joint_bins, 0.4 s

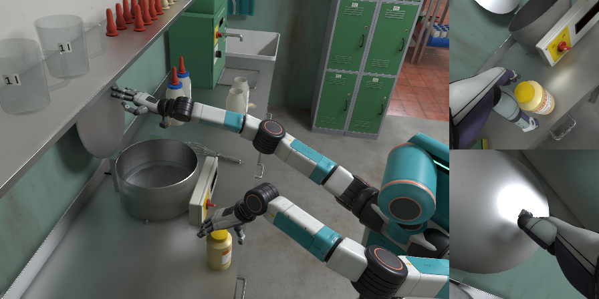R joints -35 113 50 36 -120 24 -143, 569 -861 293, 47 -57 -67, 42 -52 74, 39, tips 52 87 65, 25 133 101, 4 150 97, -16 135 101, -36 117 86. L joints 121 -13 -89 62 97 -65 24, 515 -297 136, -3 4 -100, -57 82 5, 93, tips 12 -2 124, 23 -119 112, 4 -124 117, -14 -123 110, -33 -111 92. Torso joints 250. Camera 975 303 993, -48 -66 -58, -82 57 3

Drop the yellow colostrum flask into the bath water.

129 127 128 129 126 128 129 110 128 128 128 128 128 128 129 129 127 128 128 128 128 128 128 128 128 128 129 128 128 128 248 129 129 127 127 141 134 128 147 133 128 128 128 128 128 128 128
